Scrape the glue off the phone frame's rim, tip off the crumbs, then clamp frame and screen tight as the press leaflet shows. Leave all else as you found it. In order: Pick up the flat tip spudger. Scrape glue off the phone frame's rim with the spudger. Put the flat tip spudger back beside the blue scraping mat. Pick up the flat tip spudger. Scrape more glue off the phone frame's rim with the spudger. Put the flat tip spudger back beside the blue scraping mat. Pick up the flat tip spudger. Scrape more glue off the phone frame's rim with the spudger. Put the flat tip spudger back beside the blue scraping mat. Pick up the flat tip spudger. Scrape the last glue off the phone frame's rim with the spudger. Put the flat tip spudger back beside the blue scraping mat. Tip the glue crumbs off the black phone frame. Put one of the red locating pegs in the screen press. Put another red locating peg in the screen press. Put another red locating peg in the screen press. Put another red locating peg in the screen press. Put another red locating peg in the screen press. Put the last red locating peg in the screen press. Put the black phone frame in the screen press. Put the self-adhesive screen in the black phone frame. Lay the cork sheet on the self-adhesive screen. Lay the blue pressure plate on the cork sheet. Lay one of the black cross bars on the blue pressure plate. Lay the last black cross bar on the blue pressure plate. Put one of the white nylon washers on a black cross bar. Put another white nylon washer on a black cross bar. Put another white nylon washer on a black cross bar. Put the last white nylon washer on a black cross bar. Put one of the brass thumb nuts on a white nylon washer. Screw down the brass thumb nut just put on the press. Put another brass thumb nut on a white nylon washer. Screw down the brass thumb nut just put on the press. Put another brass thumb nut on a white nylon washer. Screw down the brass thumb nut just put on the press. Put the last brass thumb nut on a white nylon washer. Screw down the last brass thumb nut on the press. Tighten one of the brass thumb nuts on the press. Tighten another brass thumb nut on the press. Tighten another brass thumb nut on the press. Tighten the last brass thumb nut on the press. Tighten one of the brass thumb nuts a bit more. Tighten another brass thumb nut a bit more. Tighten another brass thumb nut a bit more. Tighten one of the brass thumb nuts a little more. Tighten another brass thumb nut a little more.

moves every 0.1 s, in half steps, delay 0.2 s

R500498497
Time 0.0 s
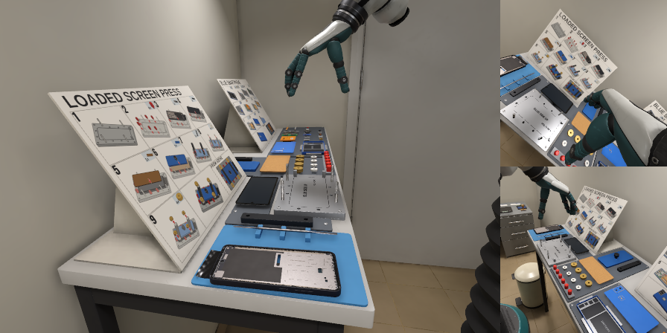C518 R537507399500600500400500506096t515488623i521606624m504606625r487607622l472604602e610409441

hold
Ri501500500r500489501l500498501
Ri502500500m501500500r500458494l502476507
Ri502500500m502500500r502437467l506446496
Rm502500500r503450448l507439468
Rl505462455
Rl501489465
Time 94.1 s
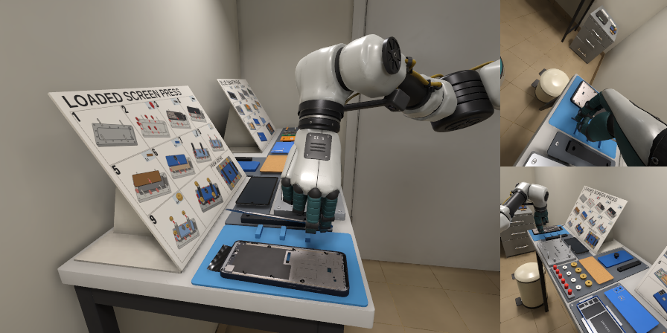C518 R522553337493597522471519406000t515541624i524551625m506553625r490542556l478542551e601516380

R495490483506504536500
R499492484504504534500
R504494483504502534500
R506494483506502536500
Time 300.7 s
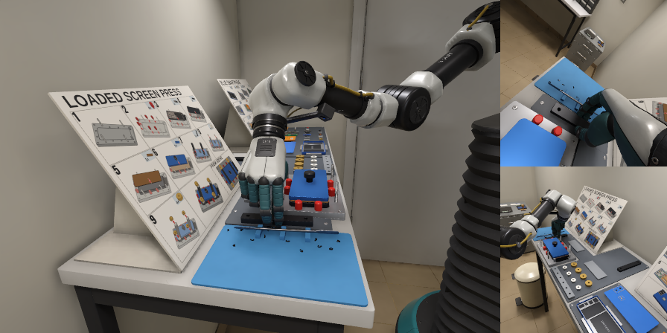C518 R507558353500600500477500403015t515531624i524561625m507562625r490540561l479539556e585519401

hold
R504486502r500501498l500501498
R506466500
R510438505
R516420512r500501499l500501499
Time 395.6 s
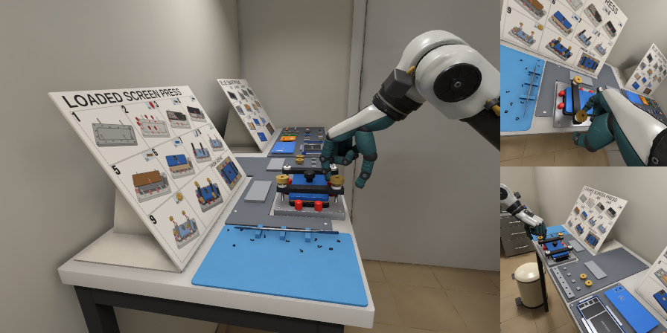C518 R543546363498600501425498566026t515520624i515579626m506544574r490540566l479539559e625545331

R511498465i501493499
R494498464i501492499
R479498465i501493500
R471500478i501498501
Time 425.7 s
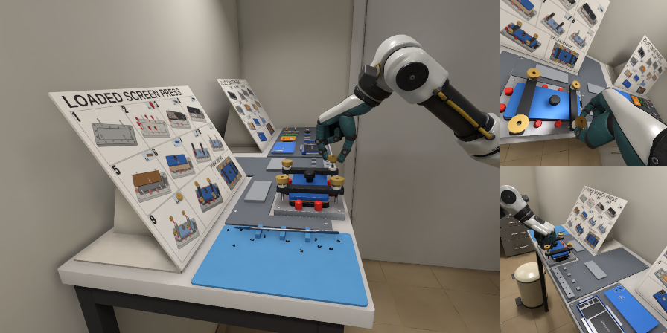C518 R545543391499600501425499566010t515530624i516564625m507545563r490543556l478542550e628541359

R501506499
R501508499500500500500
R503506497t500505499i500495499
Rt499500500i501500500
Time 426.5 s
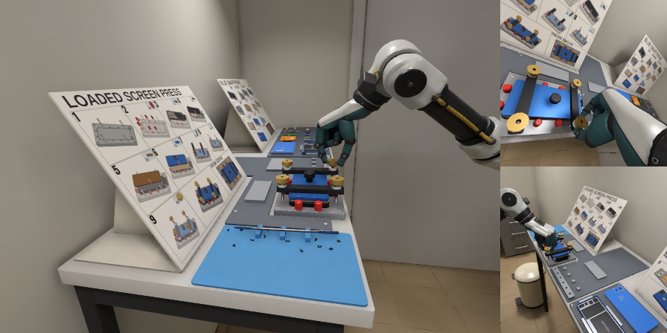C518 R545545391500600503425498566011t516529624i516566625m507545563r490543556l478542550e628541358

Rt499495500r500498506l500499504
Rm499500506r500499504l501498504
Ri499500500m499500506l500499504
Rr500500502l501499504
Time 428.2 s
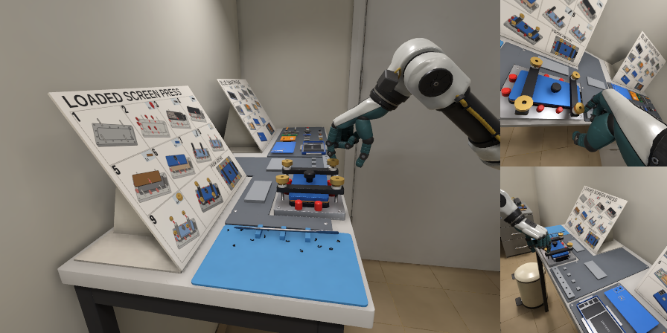C518 R553545389499600502425498566026t515521624i513580626m506543574r490540565l478539560e635544361

R480498467i502492499
R472498482i501499500
R472496496i499503501
R475496512i499505501
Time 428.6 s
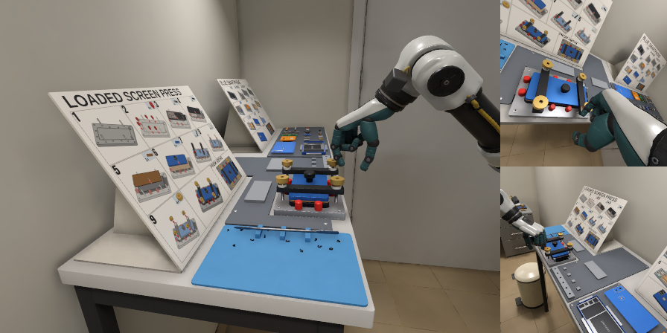C518 R551545382499600501425498566020t515521624i516568624m506543574r490540565l478539560e633546354

R482496519
R493496528i499504500
R506496530i499504500
R523496528i498505500
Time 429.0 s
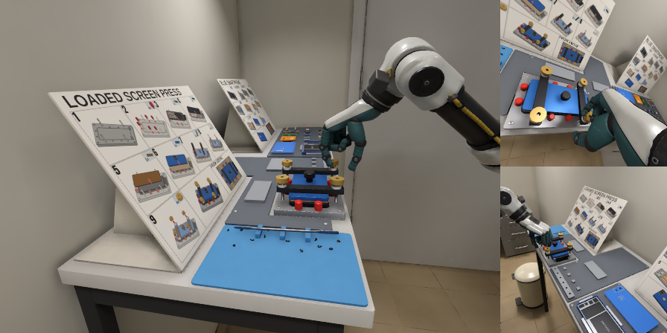C518 R546545385499600501424499566021t515521624i516570625m506543574r490540565l478539560e629544354

R535496520
R538496503i498497500
R533496486i499494500
R524498473i500492500
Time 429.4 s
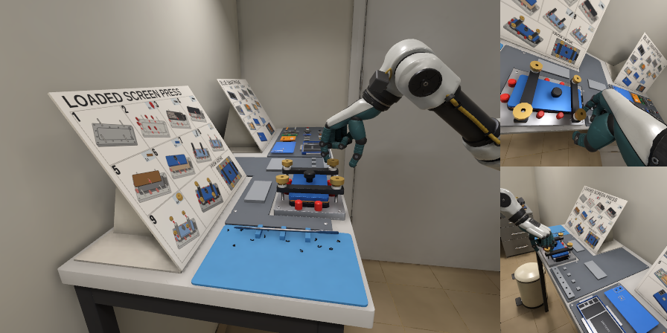C518 R550545390499600501425498566026t515521624i514580625m506543574r490540565l478539560e633543360

R511498465i501490499
R496498463i502489499
R480498464i502489499
R469498475
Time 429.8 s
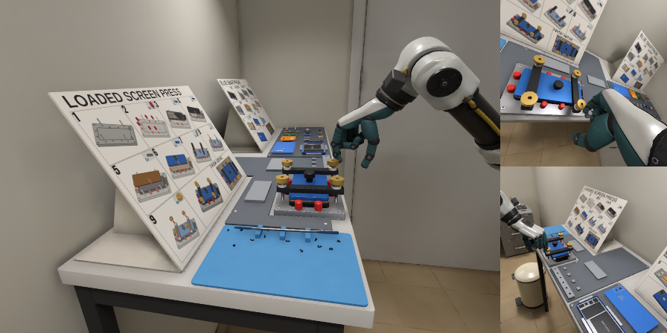C518 R555545387499600502426498567024t515521624i513577625m506543573r490540565l478539560e636546358

R469498493i501500500
R475496512i500503501
R482496522i500504501
R496496528
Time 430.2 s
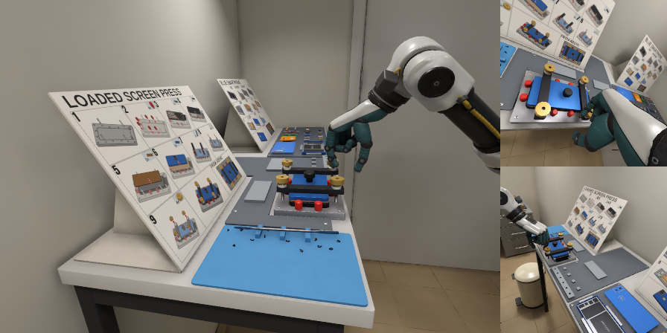C518 R548545383499600501425498566021t515521624i516569625m506543574r490540565l478539560e631545352

R507496529i499504500
R522496526
R533498518
R538498503i498496499
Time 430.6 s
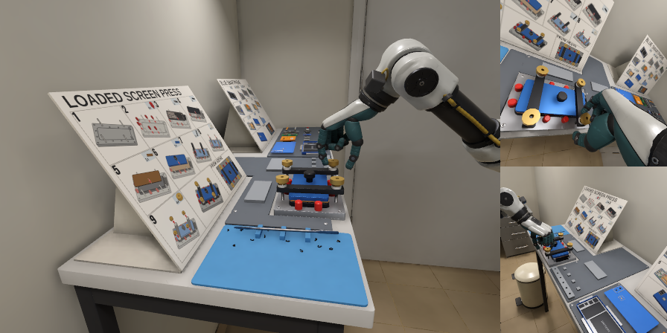C518 R546545388499600501424498565024t515521624i516576626m506543574r490540565l478539560e630543357

R535496487i499493499
R524496473i500492499
R513496464i501491499
R496496463i501491500
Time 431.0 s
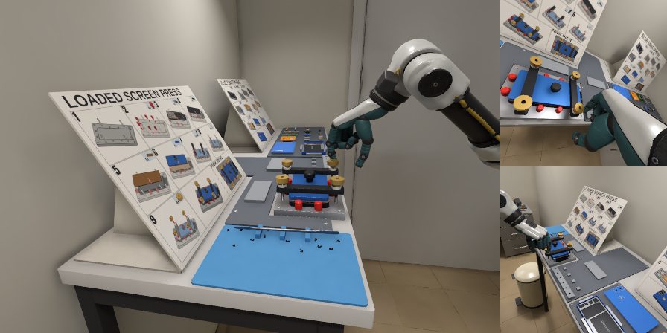C518 R553545389499600502425498566025t515521624i513579625m506543574r490540565l478539560e635544361

R482498465i501493500
R471500478i501497500
R471500495i501500500
R475496512i500503500
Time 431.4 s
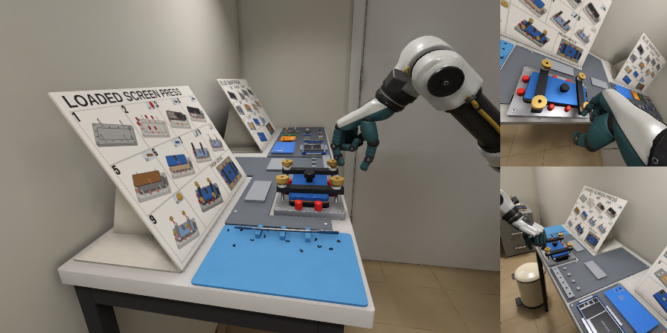C518 R551545383499600501425498566021t515521624i515570625m506543573r490540565l478539560e633546354

R484494521
R495494527i499505501
R509496530i499506501
R523496528i498507501
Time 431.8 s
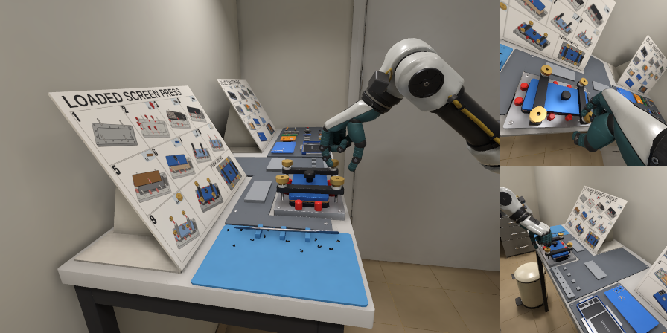C518 R546546385499600501424499565020t515521624i516568625m506543574r490540565l478539560e629544354

R535496520
R538496503i498497500
R533496486i499494499
R524498473i500493499
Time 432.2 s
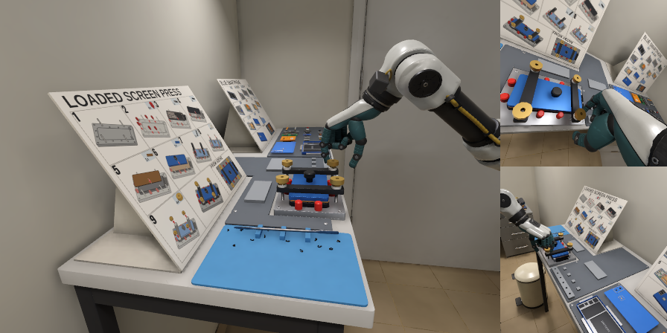C518 R550545390499600501425498566026t515521624i515580626m506543574r490540565l478539560e633543360

R510498466i501492499
R494498464i501492499
R480496467i502493500
R471498478
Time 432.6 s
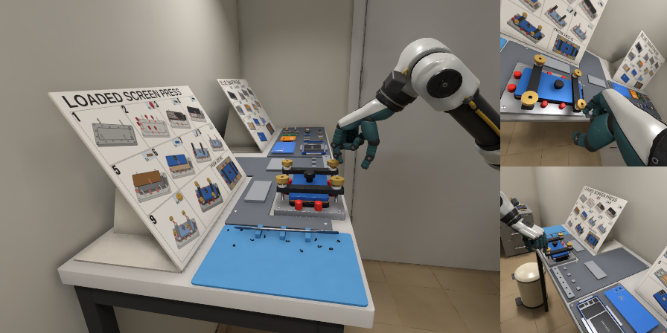C518 R554546386499600502425498567023t515521624i514574625m506543573r490540565l478539560e636546358

R471500495
R475496512i500502500
R484496521
R495494527i499504500
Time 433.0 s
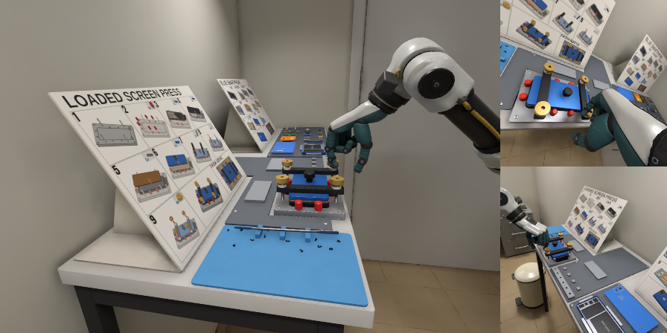C518 R548546383499600501425498566021t515521624i516570625m506543574r490540565l478539560e631545352

R506496530i499506501
R510496523i498507501
Ri497503500
R507496502
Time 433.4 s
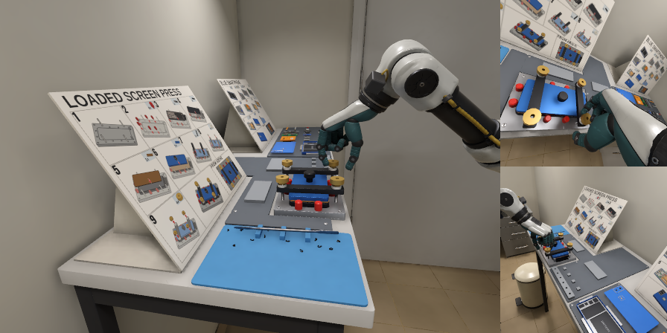C518 R546546388499600501424498565024t515521624i517575626m506543574r490540565l478539560e630543356

Ri498497500
Ri499496500
R510496499i500494500
R521496505i500493499
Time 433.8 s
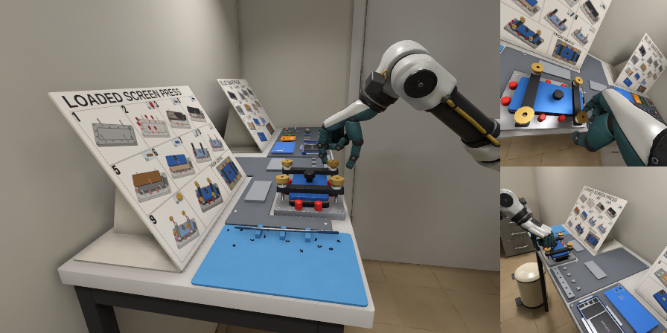C518 R547546389499600501425498566025t515521624i514578626m506543574r490540565l478539560e631543358

R531498504i501492499
R534496493i501491499
R529498479i501491499
R517496468i502490499
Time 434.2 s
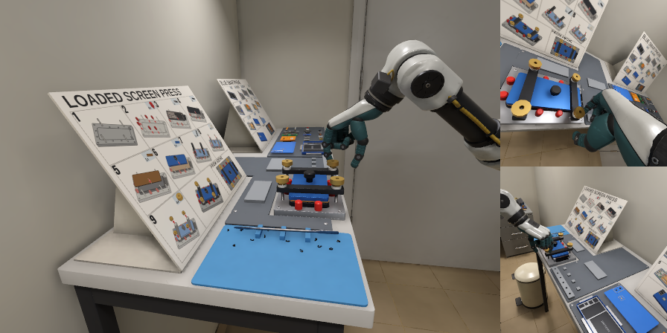C518 R551546390499600502425498566025t515521624i514578626m506543574r490540565l478539560e634544361

R502496463i502491499
R489496464
R477498475
R472498490i500503500
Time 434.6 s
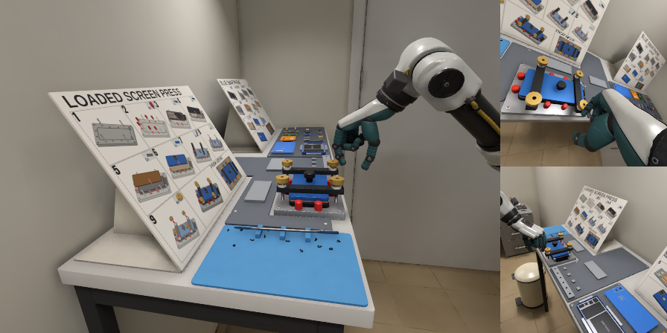C518 R553546385499600502425498566020t515521624i515568625m506543573r490540565l478539560e635546357

R474498505i500505501
R480496516
R488496525i499505501
R499496531i498506501
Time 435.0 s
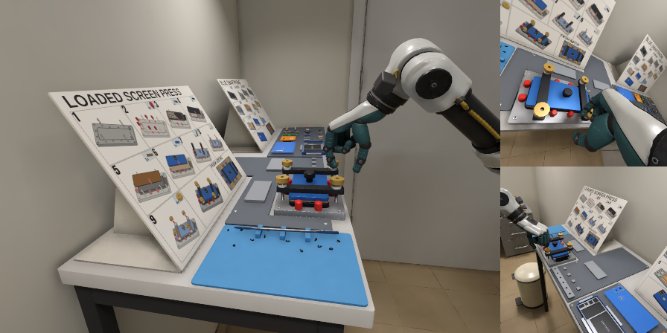C518 R548546383499600501425498566020t515521624i516568625m506543574r490540565l478539560e631545353

R514496530i498507501
R530498527i497506500
R538498512
R537496493i498496499
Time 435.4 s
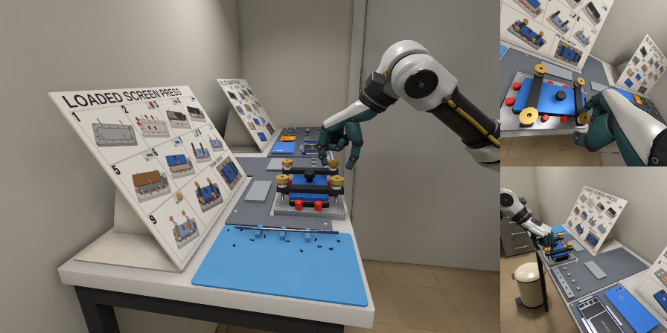C518 R547546389499600501424498565025t515521624i516578626m506543574r490540565l478539560e631543358

R526496478i500495499
R515496470i501493500
R501496466i501493500
R487496465
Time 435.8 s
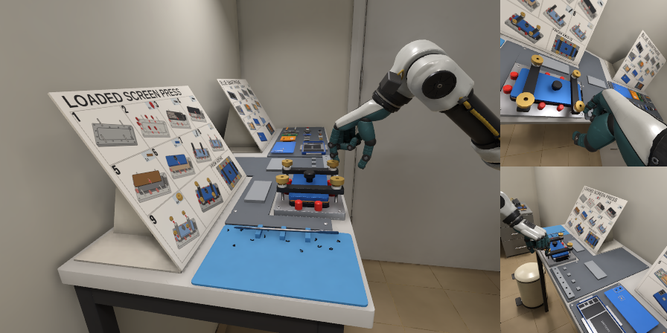C518 R554546388499600502425498566025t515521624i513577625m506543574r490540565l478539560e636545360

R479498465i502495500
R484498471
R492492483500490500500t500501500
R497476494499472499500
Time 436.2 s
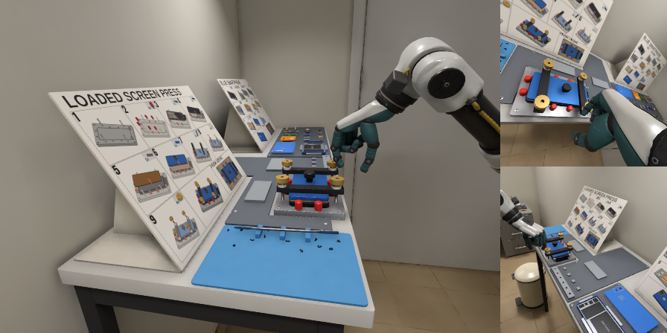C518 R552546382499600502425498566022t515521624i515571625m506543574r490540565l478539560e633546353

R500470506499446499500t500502500i500497500
R497476511499424499500t500507499i500493499m500500499r500500499l500500499
R494486517499410499500t500503500i500498500m500500501r500500501l501500500
R489490518499404499500t499500500i499502500
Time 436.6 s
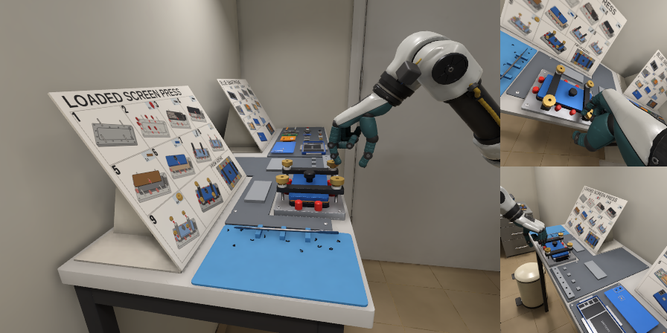C518 R550543381500600501410499543020t515522624i516570625m506543574r490540565l478539560e633544358

R491494519497400500500t500498500
R489494521499400501500
R488494522497402503500
R488496522499402501500
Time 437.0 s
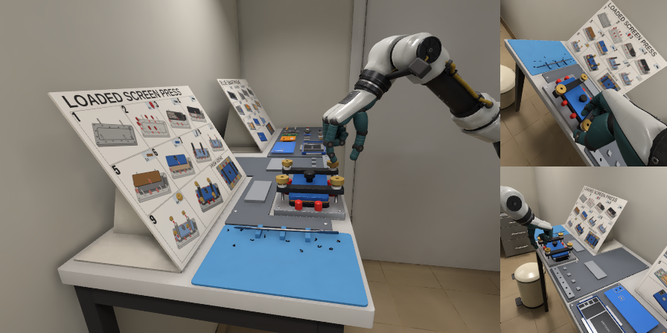C518 R548542386501600501403501476018t515524624i515570625m506543574r490540566l479539560e639534380

R489500518499408501500
R494506511499414501500
R497512506499432501500
R501518501501456501500
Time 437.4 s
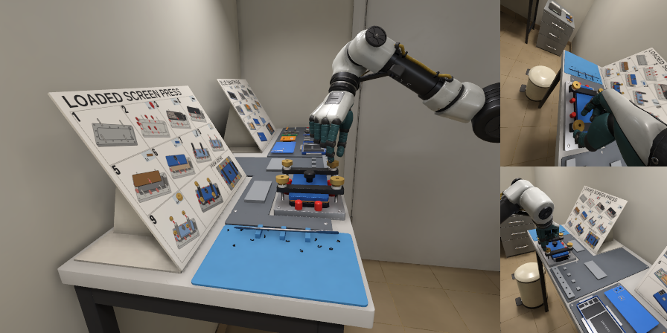C518 R545542390501600500440500420018t515524624i515570625m506543575r490540566l479539560e628522383

R503516500501478501500
hold
R503498497
hold
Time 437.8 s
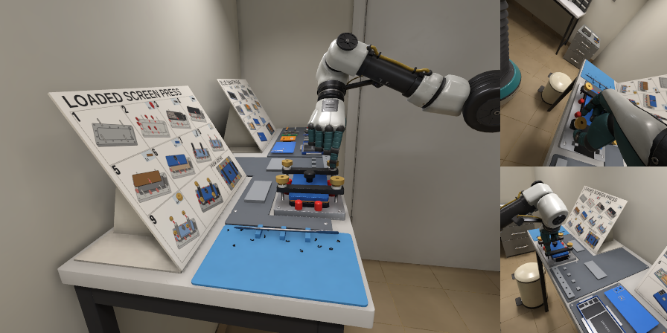C518 R545546391500600499465499406018t515524624i515570625m506543575r490540566l479539560e618516378

hold
Rt500504500i500495500
R501496499500504500500
Rt500504500i500495500
R504496499501508499500t500503500i500495500
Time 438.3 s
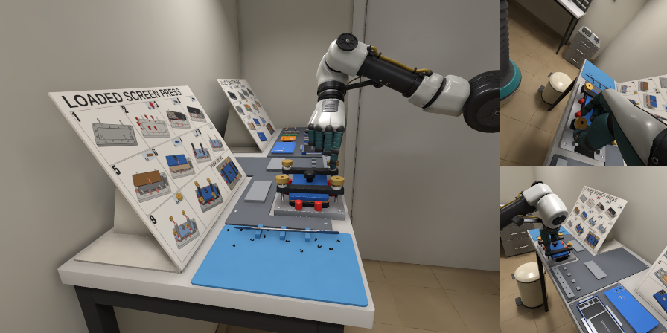C518 R545546391500600500465500406017t515524624i515569625m506543575r490540566l479539560e618516378

R503496497501518499500t500503500
R503496497501536501500i500499500
R503496500501564501500t500505499i501493498m500500499r500500499
R504498499500590500500t502516495i503482494m500500497r500500497l500500498
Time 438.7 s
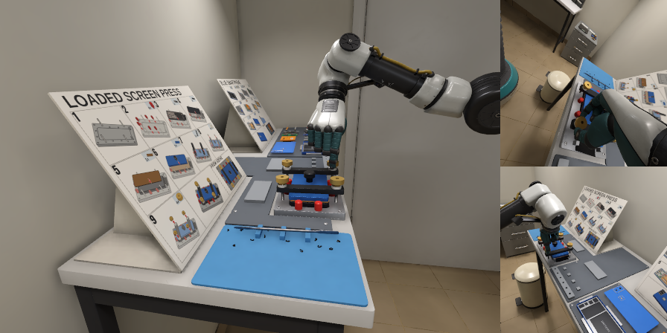C518 R545546391501600500458500409011t515528624i515565626m506543574r490540566l479539560e620517379

R503496497500604500500t503523492i504474490l500500497
R503496497499606501500t503519493i503477491m500500497r500500497
R501496499501608501500t503518494i504478492m500500497r500500497l501500497
R501496499501610501500t503516495i503479493m500500497
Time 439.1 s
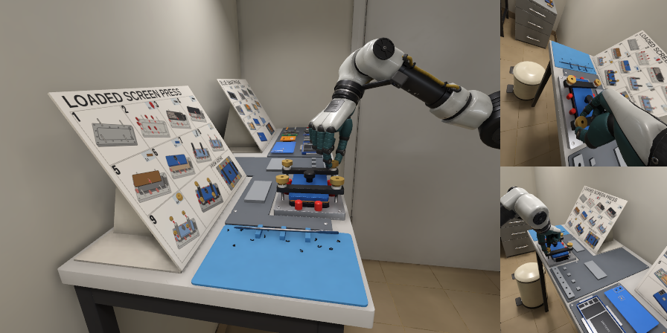C518 R545546391501600500415501447008t514530624i515564625m506543572r491540564l479539558e634527383

R501496499500612500500i504480493m500500497r500500497l501501498
R503496500500612500500t503515496i503482494m500500497r499500497l500500498
R504496499501612499500t502513496i503483494m500500497l500500498
R503496497503612497500t502512497i502484495m500500497r500501497l500500498
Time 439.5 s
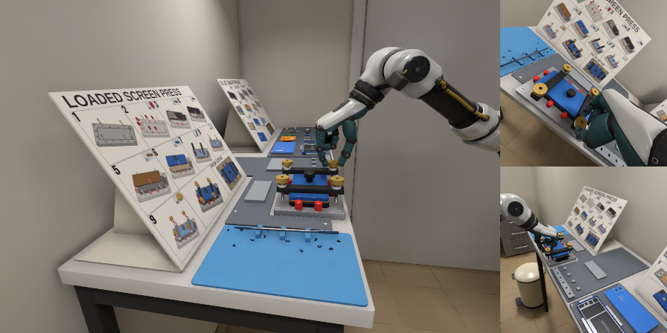C518 R545546391499600499402500522008t515530624i515564626m506544569r491540561l480539555e637538373

R503496497502612496500i502485495m500500497r500501498l500501498
R504496496500612497500
R504496496501612499500m500501498r500501499l500501499
R504496496503610497500
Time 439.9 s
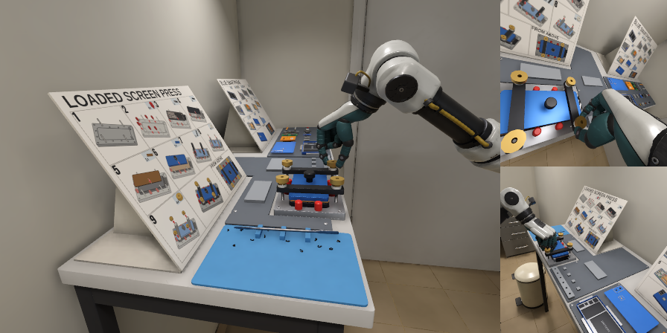C518 R545546391499600499448500585009t516530624i516564626m506544565r490541557l479540552e624540353

R504494496502576496500
R504494496500532497500t501513496r499501499l500501499
R504494496500508500500
hold
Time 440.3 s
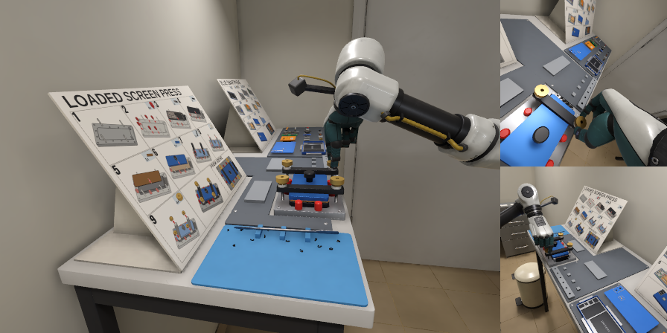C518 R545546391500600500516500599010t516529624i516563625m506545563r490541557l479541551e612530345

Rt502514496i502484495r500501500
hold
R503496497500500500500
hold
